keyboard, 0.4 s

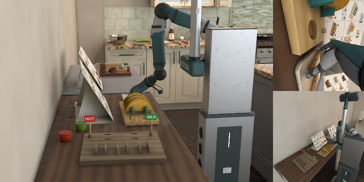R -22 576 2069, -30 75 59, -89 -1 -45, 64, tips 16 -6 125, 14 103 124, 6 43 72. Base. Camera 597, 0 25 97, 100 1 0

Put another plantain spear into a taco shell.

> r7 x14 thumb -1 -1 1 middle 0 0 -2
